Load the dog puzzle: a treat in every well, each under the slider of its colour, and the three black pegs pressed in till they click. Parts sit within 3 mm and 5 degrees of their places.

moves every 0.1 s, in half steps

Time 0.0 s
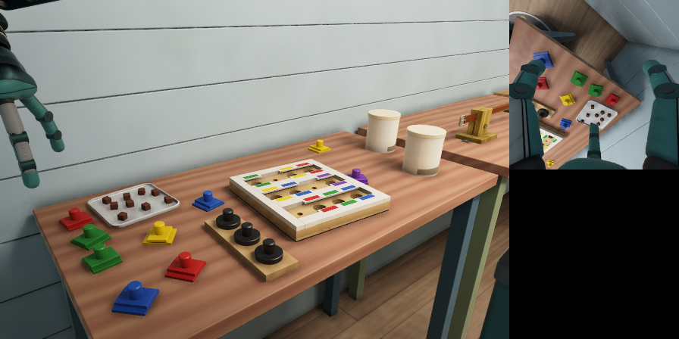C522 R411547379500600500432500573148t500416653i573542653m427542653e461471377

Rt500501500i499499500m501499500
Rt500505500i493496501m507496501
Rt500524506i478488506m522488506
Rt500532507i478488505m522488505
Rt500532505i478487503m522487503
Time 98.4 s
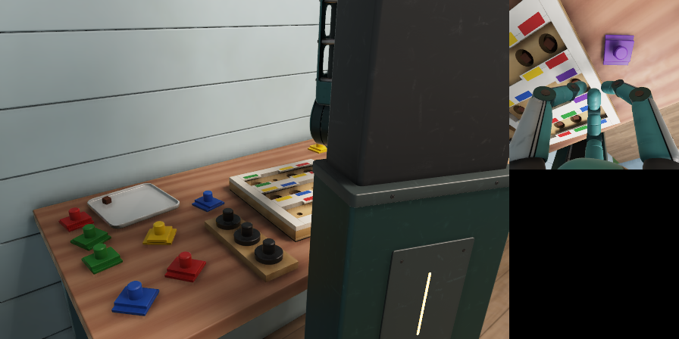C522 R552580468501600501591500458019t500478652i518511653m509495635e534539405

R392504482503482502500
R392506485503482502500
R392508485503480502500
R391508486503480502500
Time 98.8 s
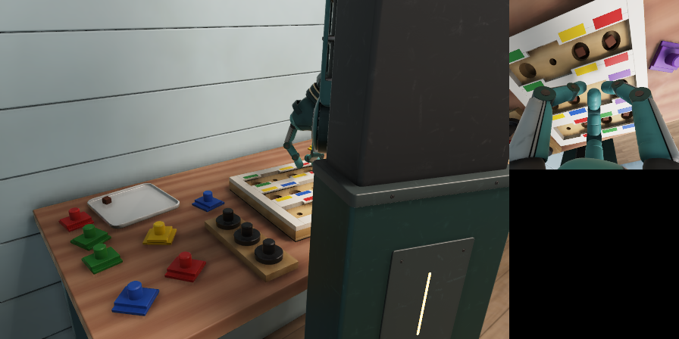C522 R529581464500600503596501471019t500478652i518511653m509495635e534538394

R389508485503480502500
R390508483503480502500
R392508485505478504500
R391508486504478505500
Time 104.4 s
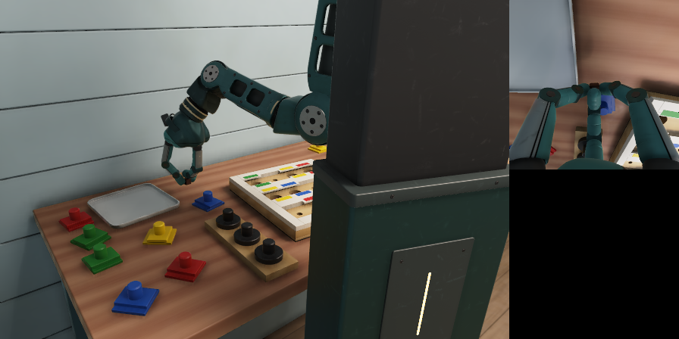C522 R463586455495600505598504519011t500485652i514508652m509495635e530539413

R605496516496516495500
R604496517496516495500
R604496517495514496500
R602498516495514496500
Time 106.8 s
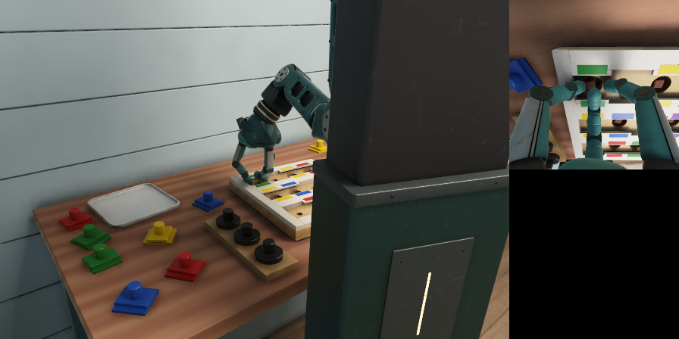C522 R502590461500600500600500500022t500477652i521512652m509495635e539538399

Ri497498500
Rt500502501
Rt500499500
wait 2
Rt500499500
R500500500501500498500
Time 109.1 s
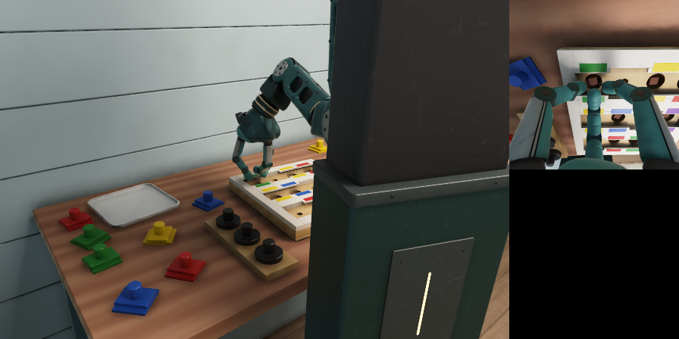C522 R501586461500600501600500500019t500478653i519511652m509495635e539538399

hold
R500500500
R498500499t500499500i501500500m480512514
R486494489500498500500t500494500i506503500m467519517
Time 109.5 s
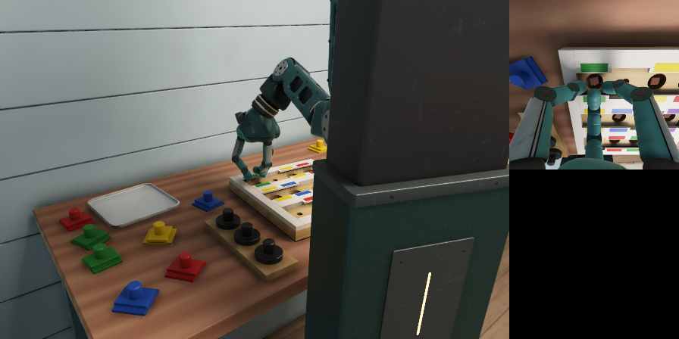C522 R501586461500600500600500500017t500478653i519511652m505497639e539538399

R468488479500496500500t500492500i507504500m468518514
R443490465500496500500
R425494454500494500500
R415496447500492500500
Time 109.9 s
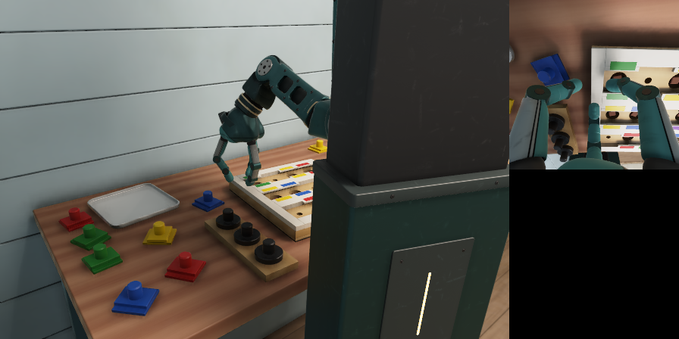C522 R490585454500600500600500504042t500470653i525515652m475515652e542538400

R413496446500490500500
R413496446499490502500
R412496447499490502500
R411498446499490502500
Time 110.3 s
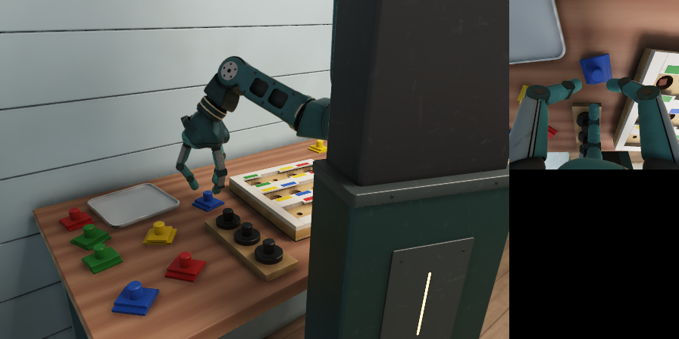C522 R471584442501600501599499511043t500470653i526515652m474515652e540539405

R411498446499490502500
R412496447499490502500
R412496447499490502500
R413498446499490502500
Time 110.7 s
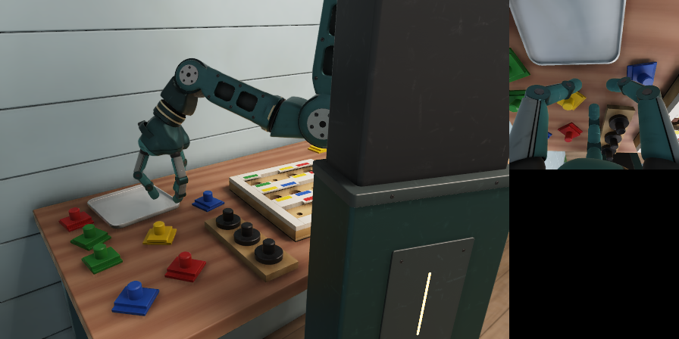C522 R451583430500600500598499519043t500470653i526515652m474515652e529539411

R413498446500490500500
R412496447499490502500
R413496446499490502500
R415502447499492502500
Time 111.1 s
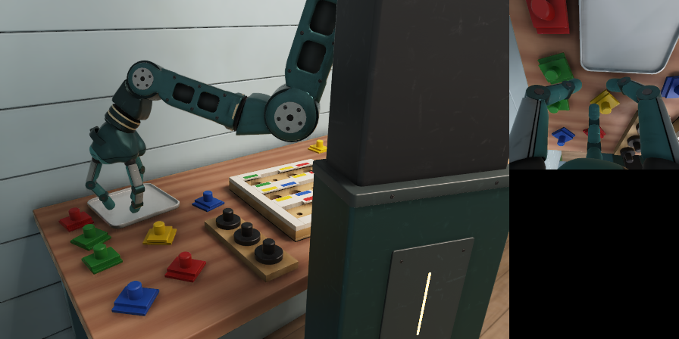C522 R432583418501600500596499526043t500470653i526515652m474515652e513536412

R420510450499492502500
R440518463500494503500
R464524478500496503500
R486518492
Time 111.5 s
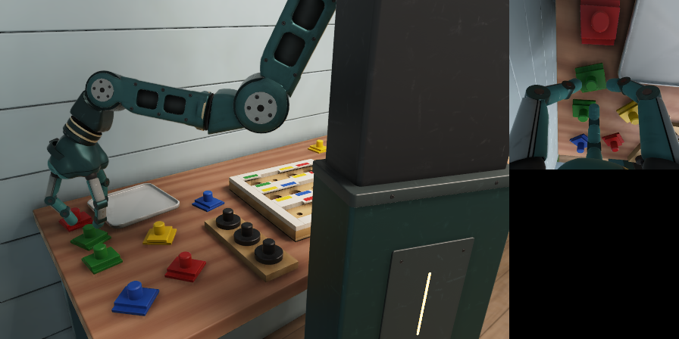C522 R419586410500600501595500531043t500470653i526515652m474515652e502532410

hold
R502500501500500500500
hold
hold
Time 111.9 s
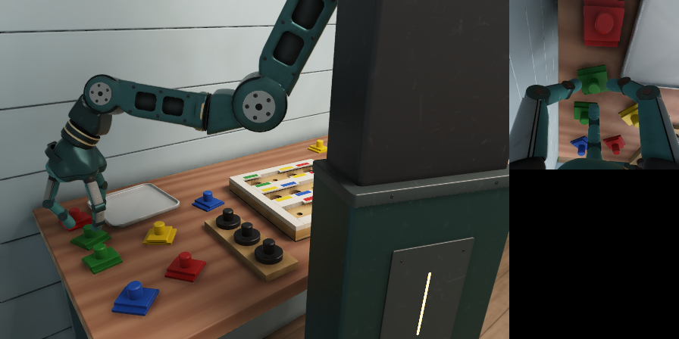C522 R419587410500600500595500531043t500470653i526515652m474515652e501531410

R500510500t500504500i498499500m502499500
R500520500t500509500i493496500m507496500
R500522500t500513500i490494500m510494500
R499518502t500506500i490494500m511494500
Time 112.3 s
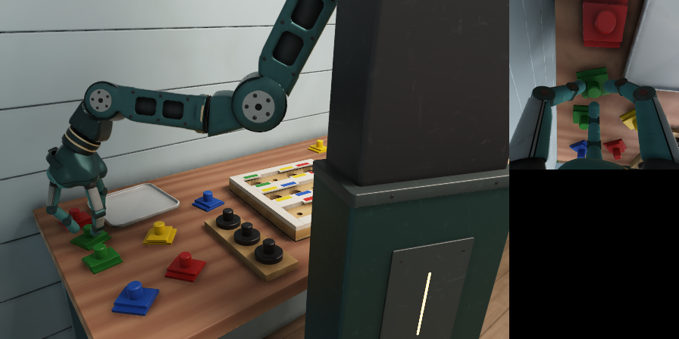C522 R419591410500600501595500531030t500478653i520512652m479512653e501531410

R499510502t500506500i496498500m505497500
R500504500t500502499m501499499
Rt500508497i493496496m507496496
Rt500512494i485491492m515491492
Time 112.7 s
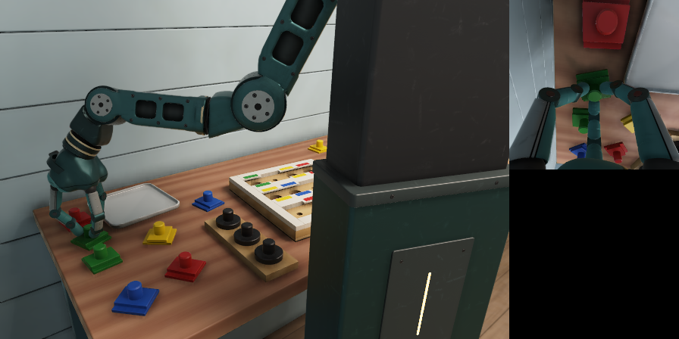C522 R418592410500600501595500531019t500483652i516509652m484509652e501531410

hold
hold
Ri487493493m513493493
hold
hold
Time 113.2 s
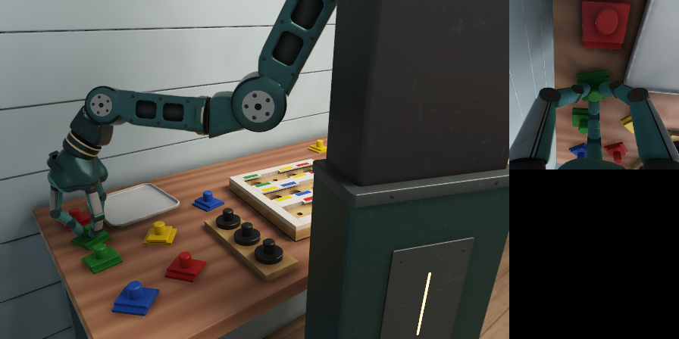C522 R418592410500600501595500531017t500484652i515509652m485508652e501531410

R506480505500502500500
R517460510500504500500
R543456527500506500500
R569462544500510500500t500511495i486492492m514493492
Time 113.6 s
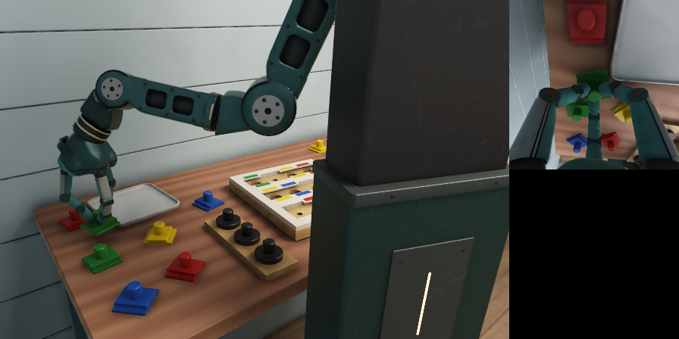C522 R425585414500600500596500527017t500484652i515509652m485508652e505533411

R587474554500512500500t500513494i484491491m516491491
R592486558500512500500t500514493i482490489m518490489
R593494559498512499500t500515493i481490489m519490489
R592496558500514497500i481490489m519490489
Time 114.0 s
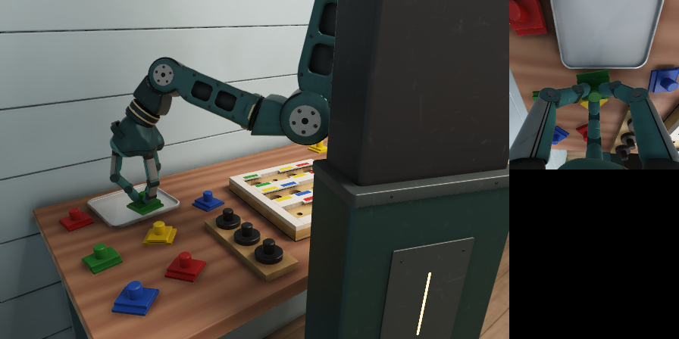C522 R444581427499600500598501518016t500485652i515508651m486508652e522538412

R590496560501514498500i481490489m519490489
R590494560501514498500
R592494558501514498500
R590494557501516498500i481490489m519491489
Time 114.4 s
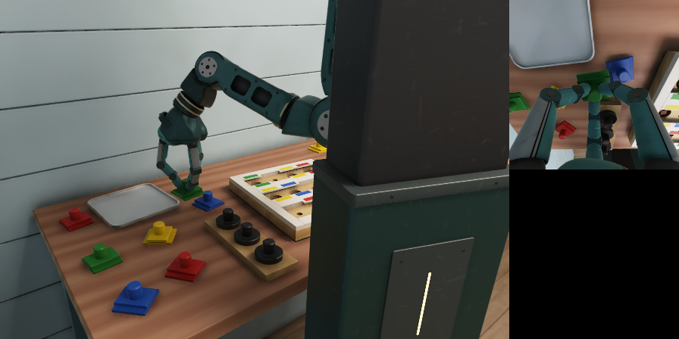C522 R464580439499600500600501507016t500485652i515508651m486508652e536539408

R590496557501516498500
R590496560501514498500i481491489m519491489
R590494560501514498500i481491489m519491489
R590494560501514498500i481491489m519491489
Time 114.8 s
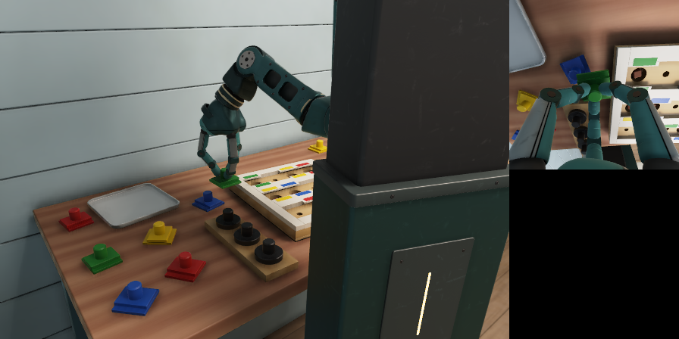C522 R484579452499600500600501496016t500485652i515508651m486508652e542539402

R590496560501514498500i481491489m519491489
R590496560501512498500t500514492i481491489m519491489
R590498560500512497500i481491489m519491489
R586504559500510497500i481491489m519491489
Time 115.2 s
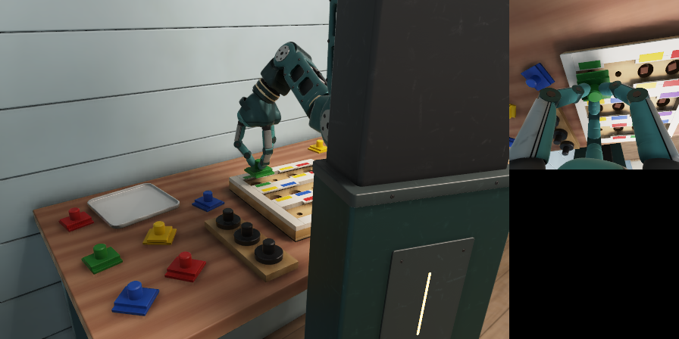C522 R504578465499600500599501486016t500485652i515508651m486508652e539539400

R565516546501508498500i481491489m519491489
R541522528501506498500t500514493i481491489m519491489
R519516514i481491489m519491489
Ri481491489m519492489
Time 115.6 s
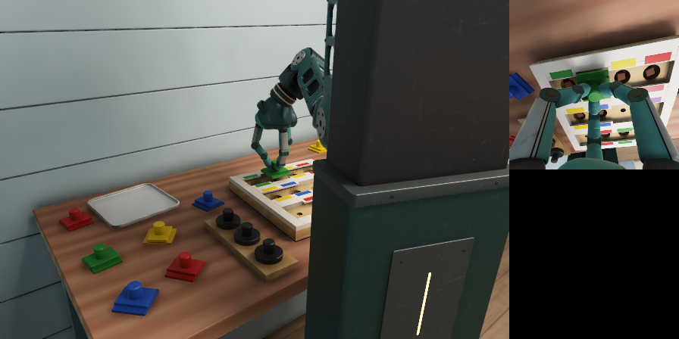C522 R511582470500600500599500483016t500485652i515508651m486508652e537539403

Ri481491489m519492489
Ri481491489m519492489
Ri480491489m519492489
R500500500500498500500i480491489m519492489
R498502499500496500500i480492489m519492490
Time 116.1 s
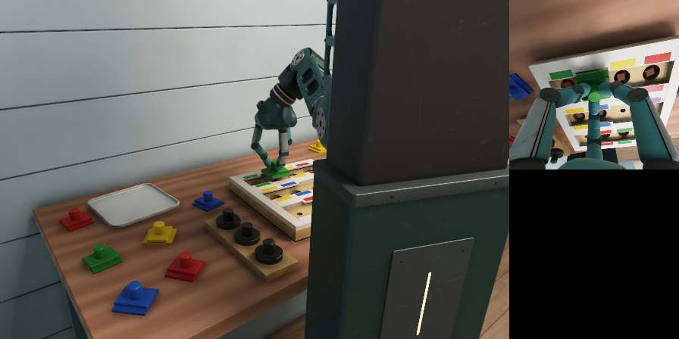C522 R511582470500600500599500483016t500485652i514508651m486508651e537539403

R498506499i480492489m519492490
R500510500i480492489m519492489
R500512500i480492489m519492489
R500510500i480492489m519492489
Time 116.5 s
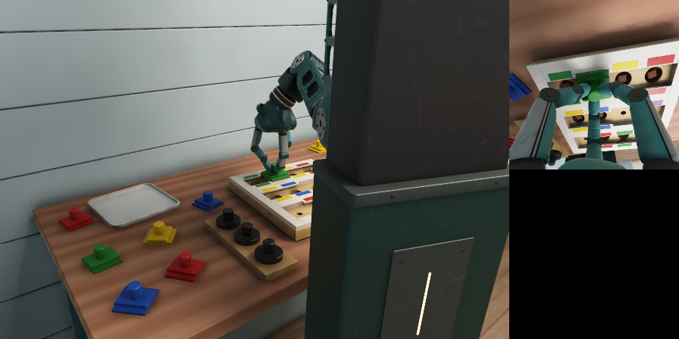C522 R511584470500600500599500485016t500485652i514508651m486508651e537539403

R500510500i480492489m519492490
R500510500i480492489m519492490
R500508500i480492489m519492490
R500504500i480492489m520492489
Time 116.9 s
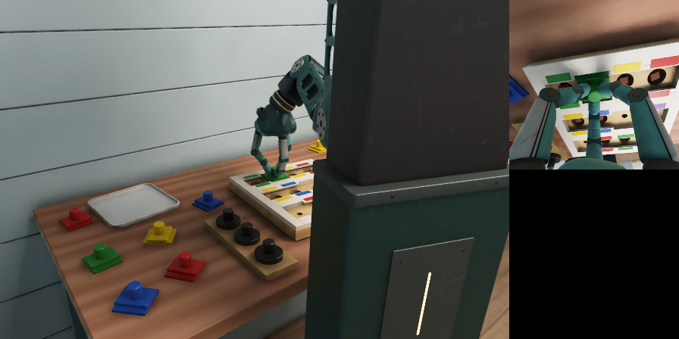C522 R511586470500600501599500485016t500485652i514508651m485508652e537539402

Ri480492489m520493489
Ri480492489m520493489
Ri480492489m520493489
R497500498t500510495i485494493m514495493
R488500493t500503499i496498498m504498498
R476500485t500501500i499500500m501500500
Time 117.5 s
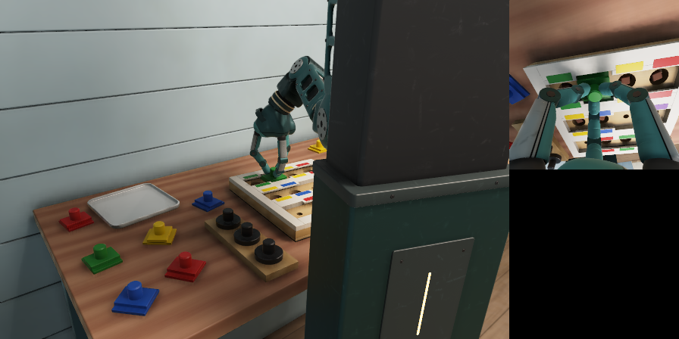C522 R510586469500600500599500485017t500484652i515509652m485509652e537539402

R462500477
R453500473499500502500
R459500475
R470502483
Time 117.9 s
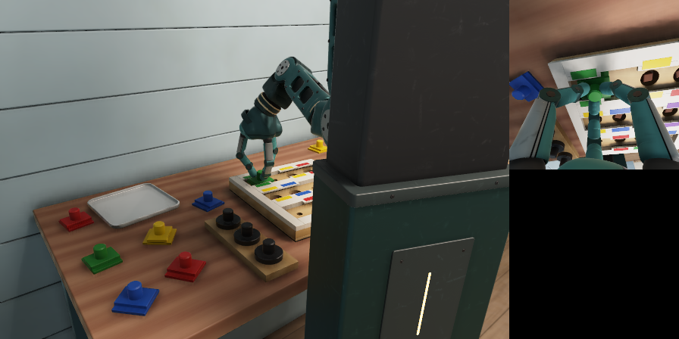C522 R501586464500600500599500485019t500484652i516509652m484509652e539538399

R484502491
Rt500503499i497498499m503498499
hold
Rt500503498i496498498
Rt500500498i499499498m501500498
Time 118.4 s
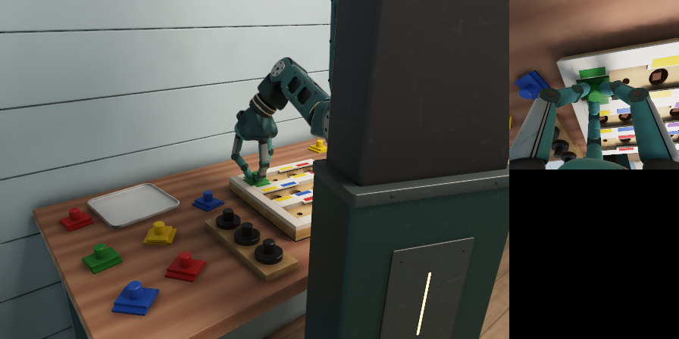C522 R499586463499600500599501485018t500484652i516509652m484509652e540538399

R500500500t500492499i505503499m495503499
R500494500t500486499i511506499m489506499
R500476500t500486500i512507500m488507500
R491462498t500493501i507504501m493504501
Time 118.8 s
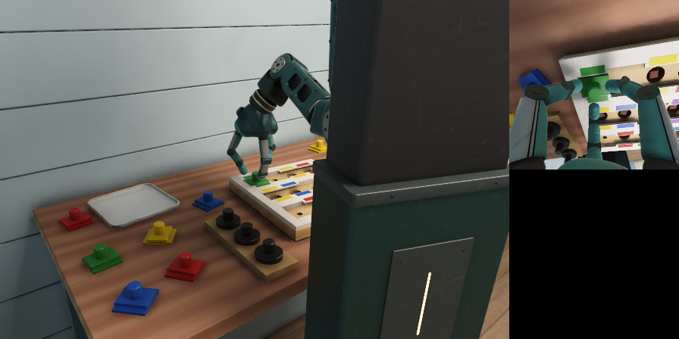C522 R499583463499600500599501485043t500470651i526515651m474515651e540538399

R460468487498498499500m498501501
R427482474498494499500i500500501
R409494468500492500500
R403500466500492500500
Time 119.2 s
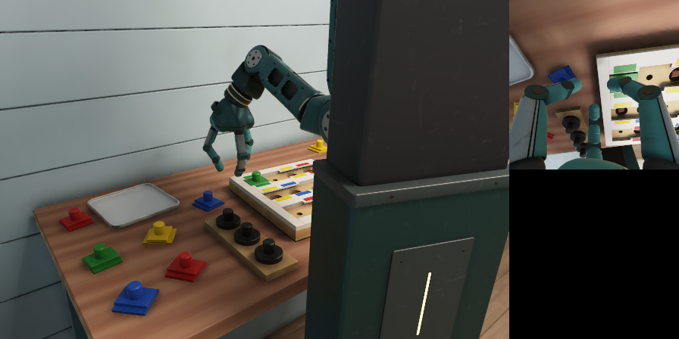C522 R484579457500600500599500489045t500470652i527515652m474515652e539539403

R403502466500492500500
R405502464499492502500
R406504465500492503500
R406504465500492503500
